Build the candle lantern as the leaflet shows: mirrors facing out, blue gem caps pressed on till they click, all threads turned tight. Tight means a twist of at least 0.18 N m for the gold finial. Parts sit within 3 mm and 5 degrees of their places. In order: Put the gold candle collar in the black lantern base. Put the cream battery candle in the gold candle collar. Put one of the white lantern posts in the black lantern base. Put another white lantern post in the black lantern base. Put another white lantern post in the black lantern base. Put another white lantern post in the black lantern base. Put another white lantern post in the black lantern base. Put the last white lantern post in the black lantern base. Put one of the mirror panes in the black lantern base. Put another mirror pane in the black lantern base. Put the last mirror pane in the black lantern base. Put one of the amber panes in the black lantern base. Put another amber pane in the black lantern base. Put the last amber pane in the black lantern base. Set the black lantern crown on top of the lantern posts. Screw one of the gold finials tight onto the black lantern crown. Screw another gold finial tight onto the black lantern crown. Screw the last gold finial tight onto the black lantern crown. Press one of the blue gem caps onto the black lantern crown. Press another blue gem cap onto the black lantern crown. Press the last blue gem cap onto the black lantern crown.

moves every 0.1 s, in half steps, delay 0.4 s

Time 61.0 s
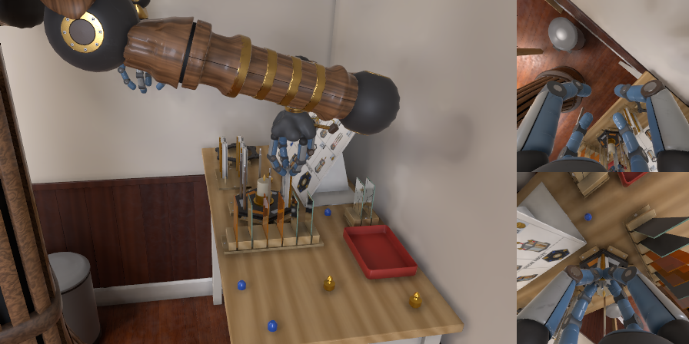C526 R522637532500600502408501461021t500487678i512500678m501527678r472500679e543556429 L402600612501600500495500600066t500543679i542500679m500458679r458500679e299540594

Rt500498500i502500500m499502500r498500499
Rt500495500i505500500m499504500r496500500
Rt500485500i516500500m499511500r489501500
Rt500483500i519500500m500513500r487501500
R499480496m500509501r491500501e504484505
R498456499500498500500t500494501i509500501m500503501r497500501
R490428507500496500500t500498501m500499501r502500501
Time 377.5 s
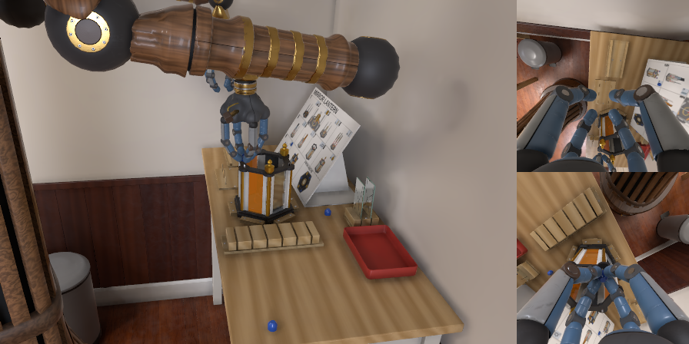C526 R489625527500600500459500591014t500484678i516500679m500517678r483500679e543543439 L466600616500600500548500588039t500529679i529500679m500471679r471500678e362518616

R499508498
R499512496
R499514496
R499514498
hold
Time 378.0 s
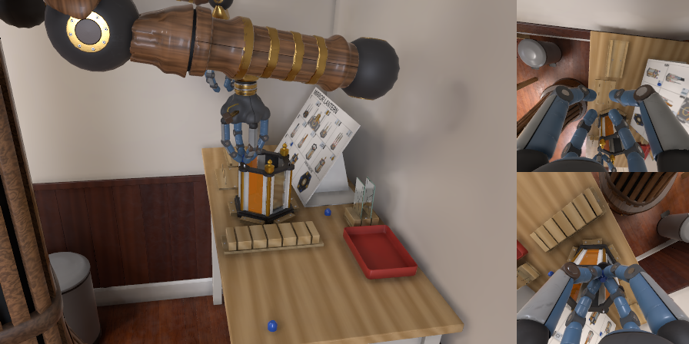C526 R489626527500600500461500592014t500484678i516500679m500517678r483500679e543544439 L466600616500600500548500588039t500529679i529500679m500471679r471500678e362518616

hold
hold
R499504496t499519488i471499480m501471481r530501480
R499508496t499520487i469499478m501470479r532501478
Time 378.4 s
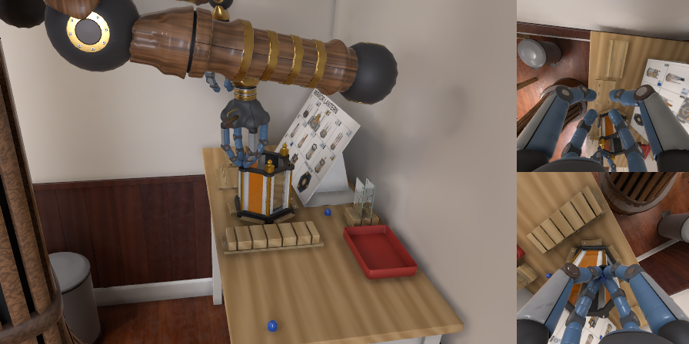C526 R489629527500600500461500592014t500484678i516500679m500517678r483500679e543546439 L466600616500600500548500588039t500529679i529500679m500471679r471500678e362518616

R501510496t499521487m501469479
R501510498t499520487
R501512498
R499514496
R499512496
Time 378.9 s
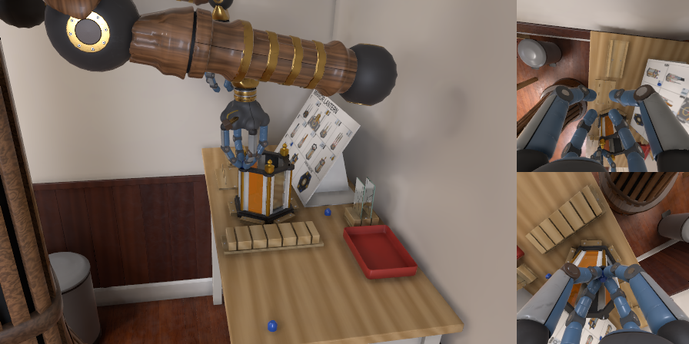C526 R489630527500600500461500592013t500484678i516500678m500517678r483500678e543546439 L466600616500600500548500588039t500529679i529500679m500471679r471500678e362518616

hold
R501506496
R499498496t500518489i472501481m499473481r527499481
R499492496m498473481
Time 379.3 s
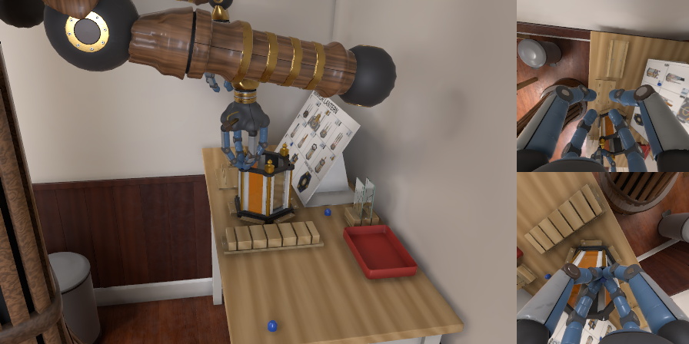C526 R489631527500600500461500592009t500486677i514499677m501515677r485500677e542547439 L466600615500600500548500588039t500529679i529500679m500471679r471500678e362518616

R499488496e501488504
Rt500518488i472503480
hold
hold
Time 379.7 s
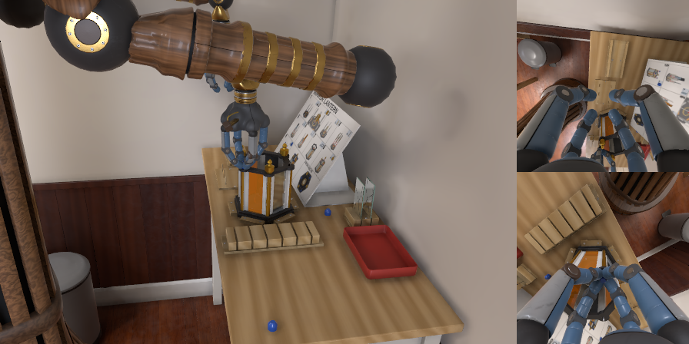C526 R489631527500600500461500592007t500487676i513498676m502514676r487501676e542547439 L466600616500600500548500588039t500529679i529500679m500471679r471500678e362518616

hold
R499492496t500515490i478503485m498478485r523498485
R499494496t500505497i492501495m499492495r508499495
Rt500500499i500500499m500499500r501500500
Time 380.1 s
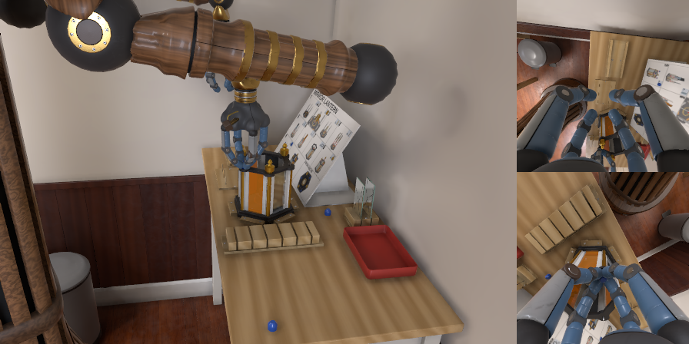C526 R489630527500600500461500592009t500486677i514498677m502515677r485502677e543546439 L466600616500600500548500588039t500529679i529500679m500471679r471500678e362518616

Rt500500499i500500499m500500499r500500499
Rt500500499i500500499m500500499r500500499
R499494496t500499499i500500499m500500498r500500498
R499476498t500496500i505501500m500504499r496499499
R501458496t500491501i509502500m499508500r492499500
R502450487t500492501m498508501r492498501
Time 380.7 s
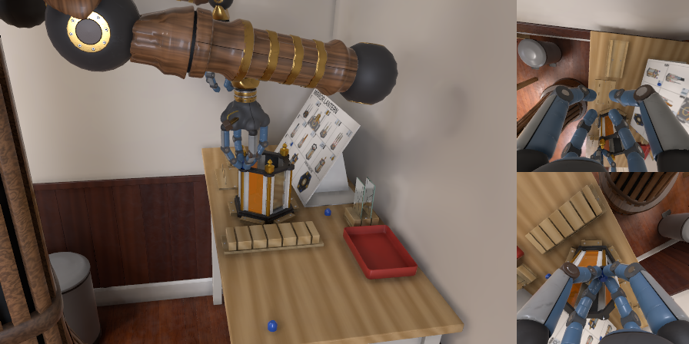C526 R489630527500600500461500592017t500483678i517497678m502519679r481502679e543546439 L466600616500600500548500588039t500529679i529500679m500471679r471500678e362518616

R502452472i506502501r495499501
R509478445m499502501e514488454
R514508421e516502428
R517528401e515510410
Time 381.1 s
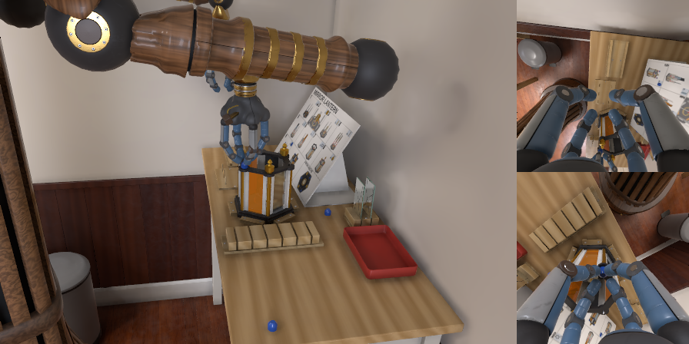C526 R489624527500600500461500592027t500477678i523499678m502523678r477501678e544542438 L466600616500600500548500588039t500529679i529500679m500471679r471500678e362518616

R519534388498498501500e513510396
R518532386e509508389
R518532386
R519534388
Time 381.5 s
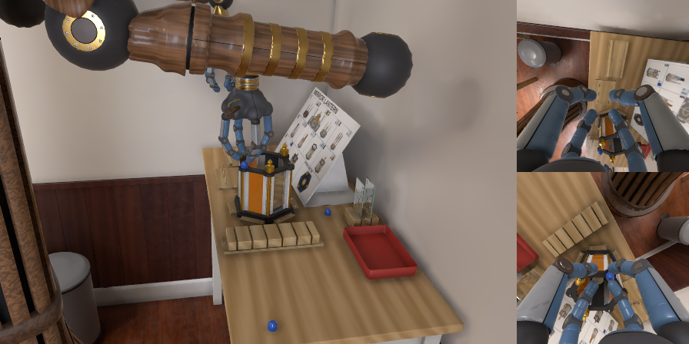C526 R491621514500600501461500592034t500474678i527500679m500527679r474500678e547541422 L466600616500600500548500588039t500529679i529500679m500471679r471500678e362518616

R519534388498498501500
R519532388e483492378
R521532387e474488378
R519534388e467486381
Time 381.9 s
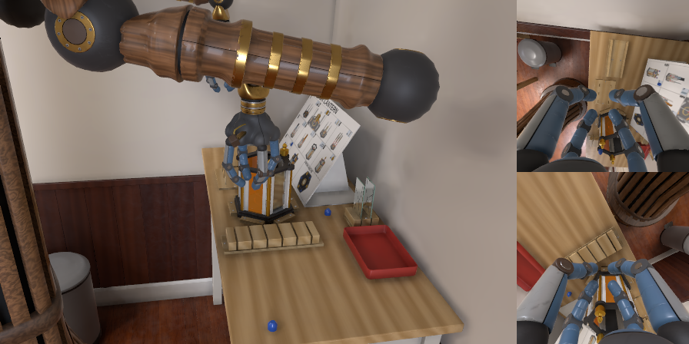C526 R495629488500600500460500592034t500474678i527500679m500527679r474500678e547543396 L466600615500600500548500588039t500529679i529500679m500471679r471500678e362518616

R518534390e460482387
R518536392
R517538395500498500500
R516538399
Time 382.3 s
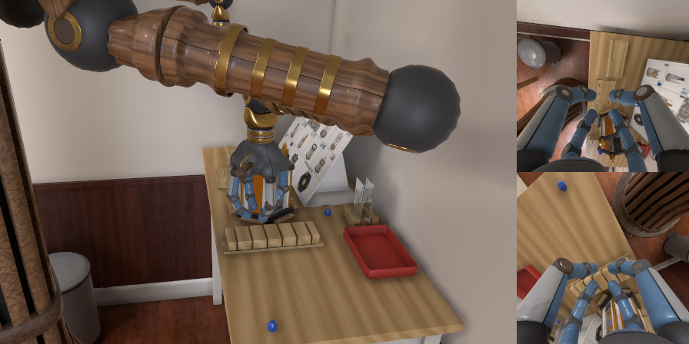C526 R500637463500600500459500591034t500474678i527500679m500527679r474500678e540541368 L466600615500600500548500588039t500529679i529500679m500471679r471500678e362518616

R516542406
R514548412
R513550419
R510554436498500501500
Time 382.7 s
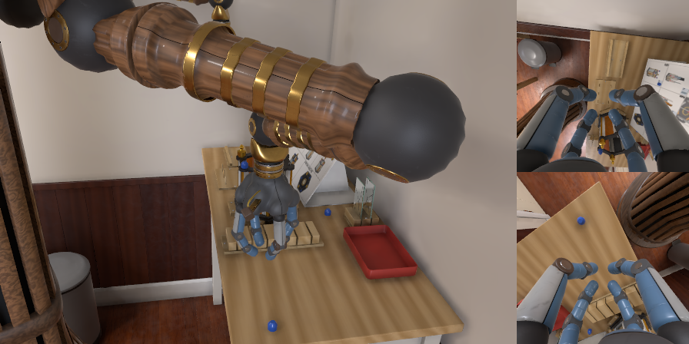C526 R504645440500600501458499591034t500474678i527500679m500527679r474500678e528537343 L466600615500600500548500588039t500529679i529500679m500471679r471500678e362518616

R505554455
R503536476
R500516492
L498498499
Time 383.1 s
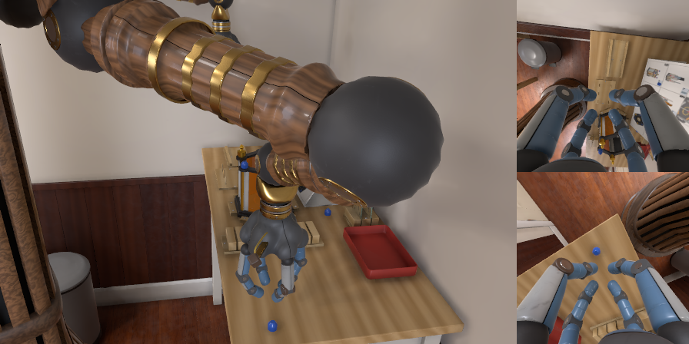C526 R507657421500600500458500591034t500474678i527500679m500527679r474500678e517536330 L466600615500600500548500588039t500529679i529500679m500471679r471500678e362518616

hold
hold
hold
R498500501
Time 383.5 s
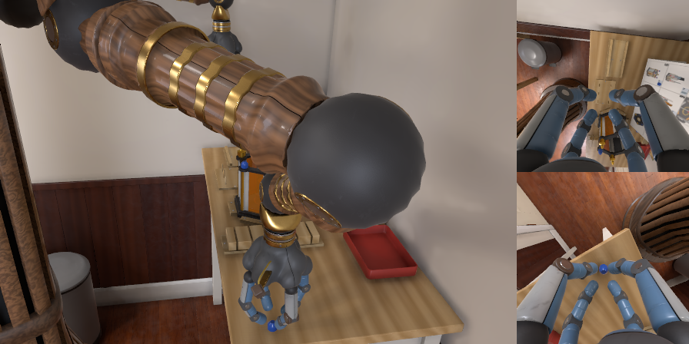C526 R508664416499600500458500591034t500474678i527500679m500527679r474500678e515538328 L466600615500600500548500588039t500529679i529500679m500471679r471500678e362518616

R499500502
hold
hold
hold
R496512499
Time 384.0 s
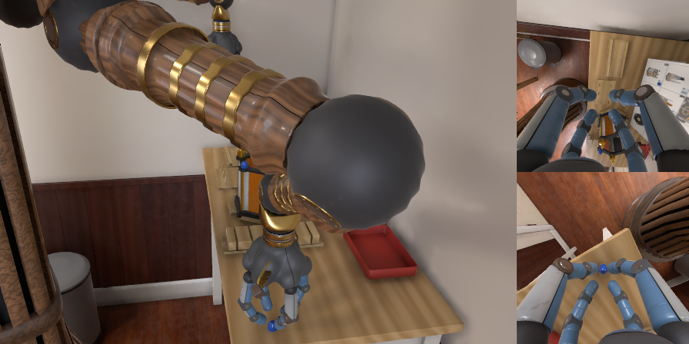C526 R508664417499600500458500591034t500474678i527500679m500527679r474500678e515538329 L466600615500600500548500588039t500529679i529500679m500471679r471500678e362518616

R496526501501498498500
R496528501
R498524499
hold
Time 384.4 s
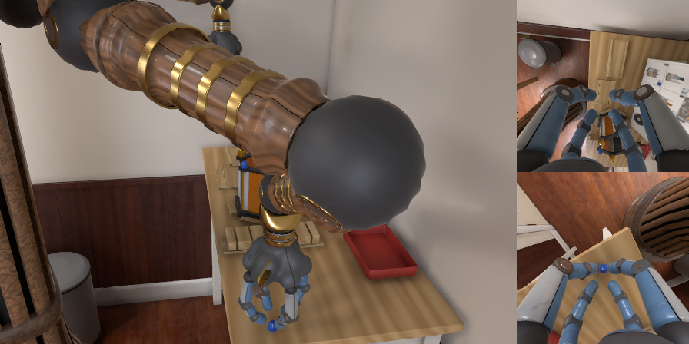C526 R507665417499600500458500591034t500474678i527500679m500527679r474500678e515539329 L466600615500600500548500588039t500529679i529500679m500471679r471500678e362518616

R498502499
hold
hold
Rt500502500i498500500m500497500r502500500
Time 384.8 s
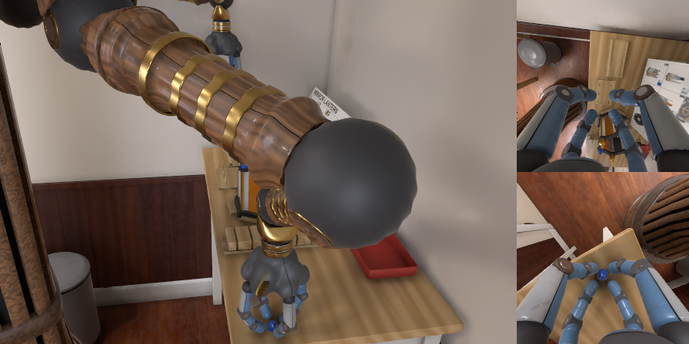C526 R507670417500600500457500590034t500474678i527500679m500527679r474500678e515544329 L466600615500600500548500588039t500529679i529500679m500471679r471500678e362518616

R500500500t500504500i496500500m500495500r504500500
Ri495500500m500495500
Rt500504500i495500500m500495500r504500500
Rt500504500i495500500m500495500r504500500
Rt500504500i495500500m500495500r504500500
Rt500504501i495500500m500494500r505500500
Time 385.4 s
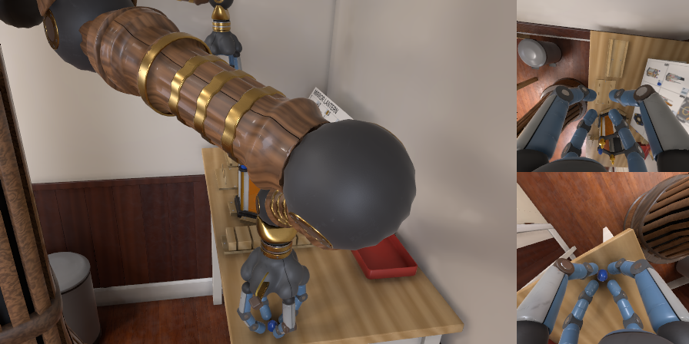C526 R507670417500600500457500590028t500476678i524500679m500524679r476500679e515544329 L466600615500600500548500588039t500529679i529500679m500471679r471500678e362518616

Rt500504501i495500500m500494500r505500500
Rt500499500i499500499m500499499r505500500
Rt500504497i494500496m500493496r505500497
Rt500510494i485500492m500485491r513500492
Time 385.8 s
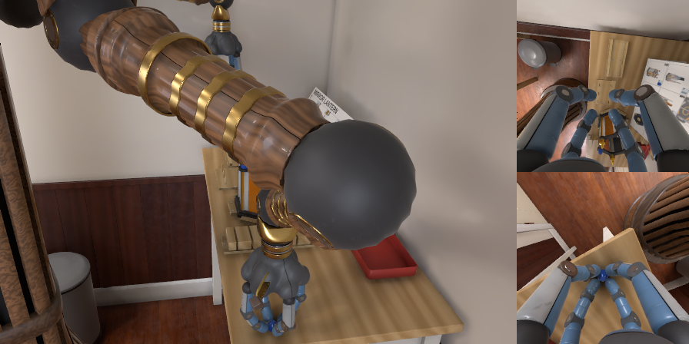C526 R507670417500600500457500590018t500481679i519500679m500519679r480500679e515544329 L466600615500600500548500588039t500529679i529500679m500471679r471500678e362518616

Rt500515491i478500487m500478487r520500487
R498496501t500515491i478500487m500477486r521500487
R500480508
R502460520t500514492
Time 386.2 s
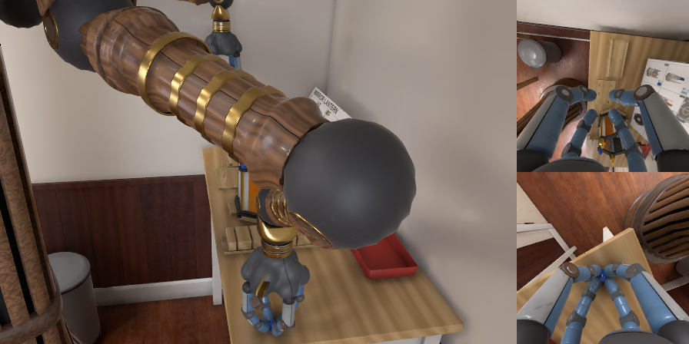C526 R507670417500600500457500590016t500482679i518500679m500517679r482500679e515544329 L466600615500600500548500588039t500529679i529500679m500471679r471500678e362518616

R505446551
R507442579
R508444598
R509446606
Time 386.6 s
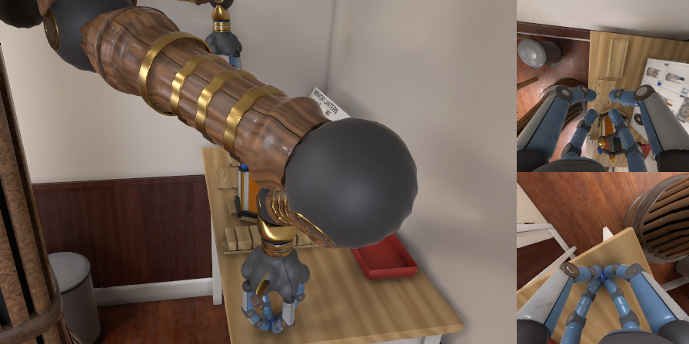C526 R508667418500600500457500590014t500483678i517500678m500516679r483500678e516542330 L466600615500600500548500588039t500529679i529500679m500471679r471500678e362518616

R509448608500502500500
R510450610
R510452610e555496609
R512452609e548494611
